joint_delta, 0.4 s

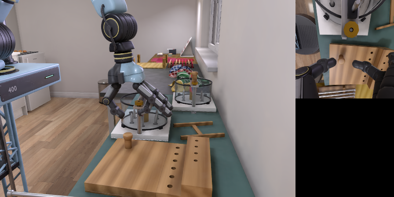R joints -16 24 -17 133 22 19 -20, 546 9 131, 10 1 -100, 100 1 10, 43, tips 0 -36 162, 30 123 158, 0 31 160, -30 124 157. Torso joints 528. Camera 731 -689 406, -18 94 -29, 98 18 -1

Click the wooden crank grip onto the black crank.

R563536529497513480451494t500503498i500499502m500493498r500498502
